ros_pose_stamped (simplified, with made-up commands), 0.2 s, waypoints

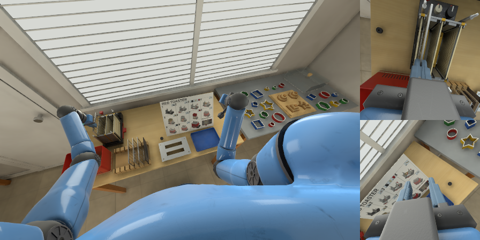R 510 -421 371, 62 -29 -73, -59 -78 -19, 40. L 677 430 212, 26 -1 -97, -1 -100 1, 3. Base. Camera 99 -19 914, 54 -15 -83, -27 -96 0
right_pose: {position: {x: 0.5103, y: -0.4211, z: 0.3705}, orientation: {x: 0.870, y: -0.327, z: 0.367, w: 0.031}}
right_gripper: {position: 0.0403}
left_pose: {position: {x: 0.6774, y: 0.4299, z: 0.2119}, orientation: {x: 0.991, y: -0.004, z: 0.131, w: 0.005}}
left_gripper: {position: 0.0033}
base: {forward: 0.0000, left: 0.0000, turn_left: 0.000}

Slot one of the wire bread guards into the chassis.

right_pose: {position: {x: 0.5101, y: -0.4213, z: 0.3705}, orientation: {x: 0.870, y: -0.327, z: 0.367, w: 0.031}}
left_pose: {position: {x: 0.6767, y: 0.4302, z: 0.1865}, orientation: {x: 0.991, y: -0.003, z: 0.133, w: 0.004}}
left_gripper: {position: 0.0001}
